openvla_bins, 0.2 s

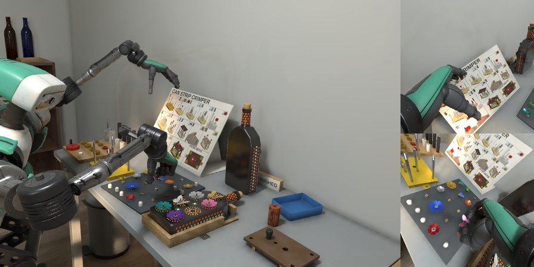R -145 151 1112, -21 91 36, 38 -26 89, 10, tips 17 29 106, 18 63 108, 7 44 71, -10 40 63, -21 40 57. L -151 -187 1448, 24 97 6, -93 25 -28, 96, tips 15 12 123, 21 -106 124, 4 -106 125, -13 -107 122, -28 -104 102. Base. Camera 555, 4 -95 -30

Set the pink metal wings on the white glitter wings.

134 128 121 127 156 137 21 128 128 128 128 128 128 128 128 128 128 128 128 128 128 128 128 128 128 128 128 128 255 128 128 128 128 128 128 128 128 128 128 128 128 128 128 128 128 128 128
